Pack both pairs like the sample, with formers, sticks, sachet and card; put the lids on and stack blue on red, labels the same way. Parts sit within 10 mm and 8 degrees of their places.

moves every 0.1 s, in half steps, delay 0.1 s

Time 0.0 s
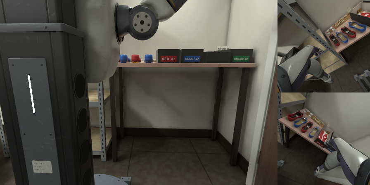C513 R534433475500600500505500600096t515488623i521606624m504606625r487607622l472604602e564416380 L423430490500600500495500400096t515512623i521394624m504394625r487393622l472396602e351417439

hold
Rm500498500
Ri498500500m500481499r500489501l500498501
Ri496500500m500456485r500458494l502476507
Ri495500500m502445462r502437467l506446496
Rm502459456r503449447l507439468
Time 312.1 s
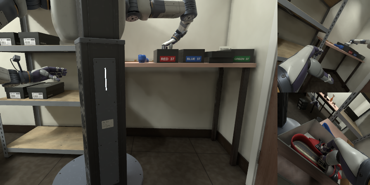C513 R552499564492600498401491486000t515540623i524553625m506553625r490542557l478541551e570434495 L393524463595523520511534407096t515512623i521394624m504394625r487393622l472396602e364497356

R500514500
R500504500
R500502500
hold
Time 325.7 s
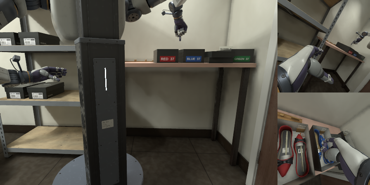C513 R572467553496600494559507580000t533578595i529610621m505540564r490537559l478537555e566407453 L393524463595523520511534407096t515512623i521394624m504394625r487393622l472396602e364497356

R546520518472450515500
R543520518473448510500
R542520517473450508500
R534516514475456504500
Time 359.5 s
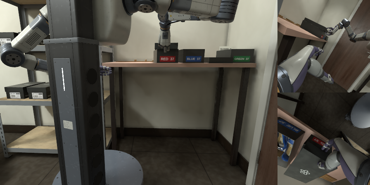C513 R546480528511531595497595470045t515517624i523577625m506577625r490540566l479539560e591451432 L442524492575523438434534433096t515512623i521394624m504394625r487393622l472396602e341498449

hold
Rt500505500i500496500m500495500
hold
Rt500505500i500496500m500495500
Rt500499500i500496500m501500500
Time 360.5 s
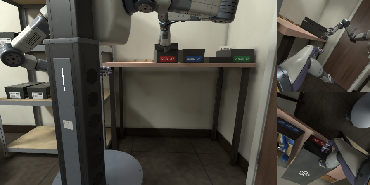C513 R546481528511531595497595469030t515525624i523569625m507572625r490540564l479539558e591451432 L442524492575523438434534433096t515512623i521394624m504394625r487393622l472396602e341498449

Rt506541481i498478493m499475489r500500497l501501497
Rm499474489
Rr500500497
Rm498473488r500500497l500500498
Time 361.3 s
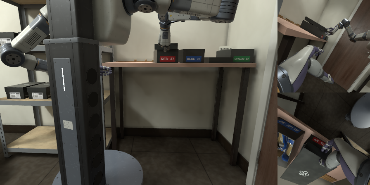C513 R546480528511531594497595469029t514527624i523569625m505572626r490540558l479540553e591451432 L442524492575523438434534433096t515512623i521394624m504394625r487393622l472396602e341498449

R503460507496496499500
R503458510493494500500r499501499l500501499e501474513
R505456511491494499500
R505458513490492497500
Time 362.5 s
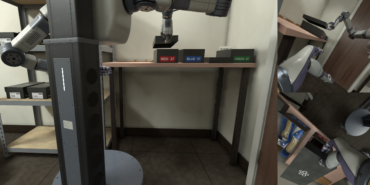C513 R547466534501546589505589454029t515527624i522570625m504571626r490543555l478542550e590443442 L442524492575523438434534433096t515512623i521394624m504394625r487393622l472396602e341497449

hold
hold
R500500497500498493500
R501502496501496488500
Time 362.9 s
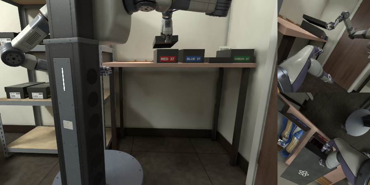C513 R548467534501546589506589454029t515526624i522569625m504571626r490543555l478542550e590443442 L442524492575523438434534433096t515512623i521394624m504394625r487393622l472396602e341497449

R497508498501496488500
R496516499t504540482m501474487
R496522502498500496500
R499522502
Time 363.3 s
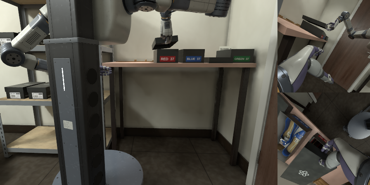C513 R547469534502546589513588454029t514526624i522569625m505571626r490543555l478542550e589443443 L442524492575523438434534433096t515512623i521394624m504394625r487393622l472396602e341497449

R503516500
R507512497500500497500
R510506497
R511502498500502500500
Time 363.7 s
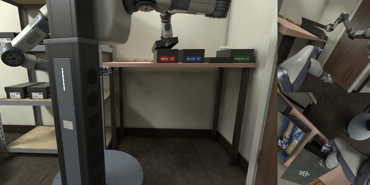C513 R548472533503547588514587453029t514526624i523569625m506572626r490543555l478542550e589445443 L442524492575523438434534433096t515512623i521394624m504394625r487393622l472396602e341497449

R511504498500502507500
R510510497501502513500
R508514496500502517500
R506516495503502517500
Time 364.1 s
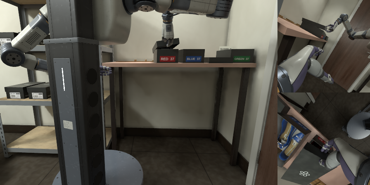C513 R550474533502548588509588452029t513526624i523569625m506572626r490543555l478542550e590445441 L442524492575523438434534433096t515512623i521394624m504394625r487393622l472396602e341497449

R505514493
R501512491502500504500
R500510490502498501500
R500512490503498500500
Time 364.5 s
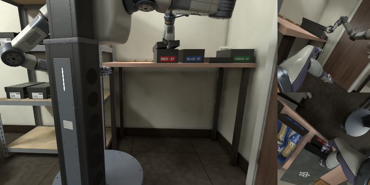C513 R550476532499546589503589454029t513526624i523569625m507572626r490543555l478542550e591447436 L442524492575523438434534433096t515512623i521394624m504394625r487393622l472396602e341497449

R499516492506500499500
R500520493506500499500
R499522494504500501500
R500522497503500500500
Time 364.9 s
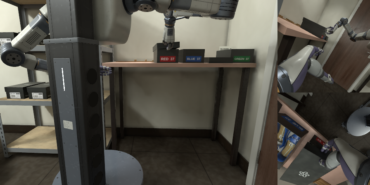C513 R550479531498542591503591459029t514526624i523569625m506571626r490543555l478542550e591448433 L442524492575523438434534433096t515512623i521394624m504394625r487393622l472396602e341497449

R500518497
R500506500500500500500t507539482m498473486
hold
R500498500
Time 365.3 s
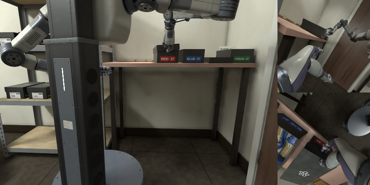C513 R550481530498541591503591459029t513526624i522569625m505571626r490543555l478542550e591449431 L442524492575523438434534433096t515512623i521394624m504394625r487393622l472396602e341497449

hold
hold
R500516500503500500500
R498530499
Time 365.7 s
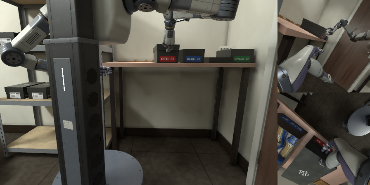C513 R550481530498541591503591459029t515526624i521569625m503571626r490543555l478542550e591449431 L442524492575523438434534433096t515512623i521394624m504394625r487393622l472396602e341497449

R500538497504500501500
R498534499
R498522499
Rt504540482
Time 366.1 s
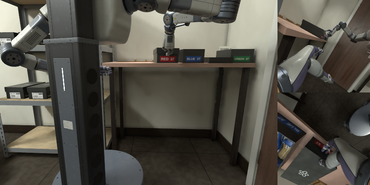C513 R550488530499538592503592462029t515526624i521569625m503571626r490543555l478542550e591452429 L442524492575523438434534433096t515512623i521394624m504394625r487393622l472396602e341497449

hold
hold
Rt502521494i500488497m502486495
Rt501500500i500501500m500499500
Rt500498500i500502500m499502500
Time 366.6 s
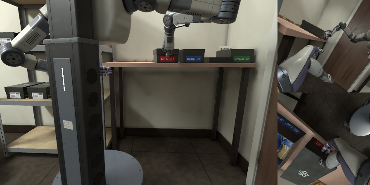C513 R550489530499538592503592462029t514526624i521569625m504571626r490543555l478542550e591452429 L442524492575523438434534433096t515512623i521394624m504394625r487393622l472396602e341497449

Rt500498500
hold
Rm500499500
R501494491t501502500i503499500m504498499r500497511l501497509
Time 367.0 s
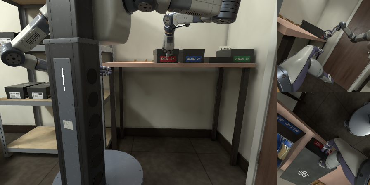C513 R550489530498538592503592462034t514523624i521571626m503573626r490543555l478542550e591452429 L442524492575523438434534433096t515512623i521394624m504394625r487393622l472396602e341497449

R501480471t501507499i502497499m504496498r500497509l501498508
R524476456497500500500t502512498i501494499m502494498r500499504l500499504
R564484452491502499500t500498500i501500500m501499500r500500502l500500502
R599496457486504500500m500501501r500500502l500500502
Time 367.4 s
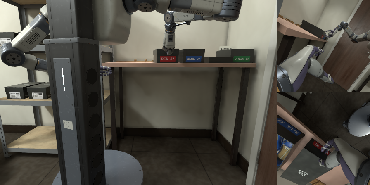C513 R551486525498539592503592461024t515529623i523568625m506569624r490540564l479539558e592450424 L442524492575523438434534433096t515512623i521394624m504394625r487393622l472396602e341497449

R618508466482506502500r500500502l500500502
R623514472480506501500t500497501r500500501
R625516473480506501500r500500501
R625516479480506501500
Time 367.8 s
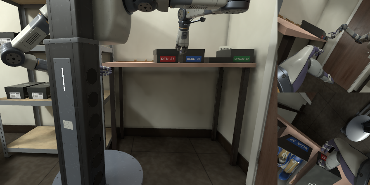C513 R573487518501549587501587451031t515524624i524570625m506570625r490540565l478539559e592446412 L442524492575523438434534433096t515512623i521394624m504394625r487393622l472396602e341497449

R626516489482508502500
R628516503480508501500
R625516517480506501500e505506555
R623514531482506502500e504502577
